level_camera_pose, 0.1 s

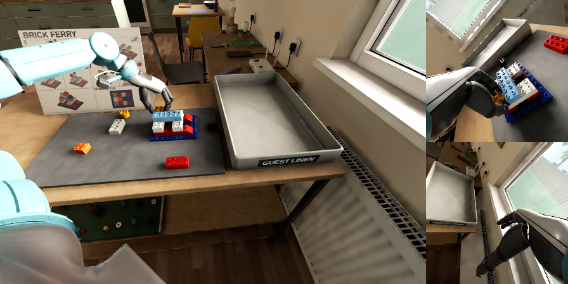R 284 77 132, 0 100 0, 56 0 83, 96, tips 15 -12 123, 21 106 124, 4 106 125. L -188 350 505, 0 100 3, -98 1 -19, 28, tips 15 -24 125, 21 -67 125, 4 -67 126. Base. Camera 426, 0 71 70, 100 0 0
R571519283500600500556500583096t500500500i500500500m500500500 L453588376500600503402501481028t500500500i500500500m500500500 B500500500

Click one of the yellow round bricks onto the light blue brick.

L453585376500600503402501480035t500505500i500494500m500493499
